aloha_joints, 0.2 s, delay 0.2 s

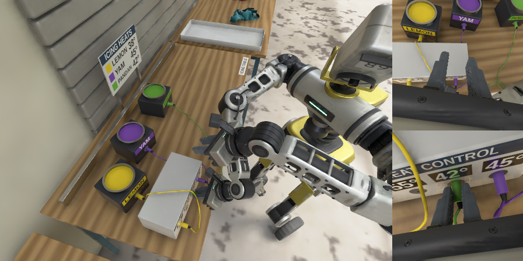R joints 88 -7 -113 63 -119 92 124, 553 -29 868, 46 -52 -72, -75 -66 0, 14. L joints 112 25 -92 83 -68 52 -3, 540 -38 1158, 35 -66 -66, -88 -48 0, 27. Torso joints 382. Base. Camera 725 274 1662, -30 -56 -77, -88 48 0
[1.961, 0.445, -1.602, 1.457, -1.194, 0.902, -0.049, 0.24, 1.538, -0.128, -1.969, 1.099, -2.080, 1.614, 2.164, 0.13, 0.382, 0.000, 0.000, 0.000]

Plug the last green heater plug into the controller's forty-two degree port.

[1.961, 0.444, -1.602, 1.457, -1.195, 0.902, -0.049, 0.24, 1.539, -0.124, -1.971, 1.108, -2.082, 1.615, 2.169, 0.25, 0.382, 0.000, 0.000, 0.000]
